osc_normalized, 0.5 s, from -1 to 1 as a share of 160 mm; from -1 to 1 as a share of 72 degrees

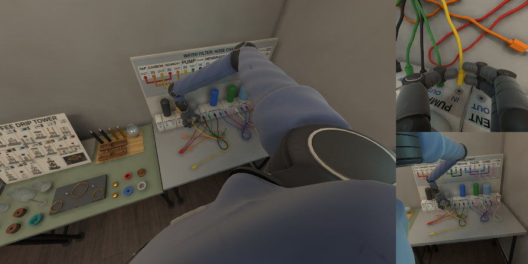R 758 -440 55, -7 -30 -95, 23 92 -31, 7, tips 0 -18 159, 15 9 160, -15 14 161. Base. Head -34 52. Camera 120 -51 905, 51 -35 -79, -57 -82 0

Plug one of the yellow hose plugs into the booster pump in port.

[0.070, -0.024, 0.005, 0.001, 0.002, 0.010, 1.00, 0.000, 0.004, -0.007, 0.000, 0.000, 0.000, 0.000, 0.000, 0.000, 0.000, 0.000, 0.000, 0.000, 0.000]
